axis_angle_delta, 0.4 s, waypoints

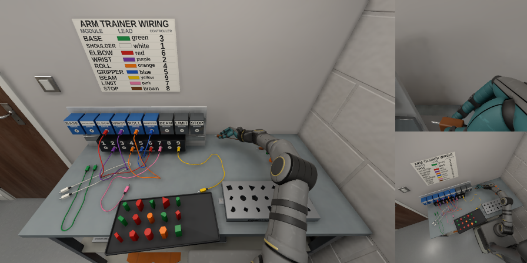R 679 26 100, 6 85 -52, 99 -10 -6, 3, tips 13 28 104, 13 49 106, 5 38 54. Base. Camera 26 158 667, 77 -1 -63, -1 -100 0

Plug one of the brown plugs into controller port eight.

position: -0.6 1.7 10.9; rotation: 0.48 0.33 -0.81 9.0; gripper: 0.0; thumb: 0.0 0.7 -0.2; index: 0.1 -0.7 -0.2; middle: 0.0 0.0 0.0
base: 0.0 0.0 0.0
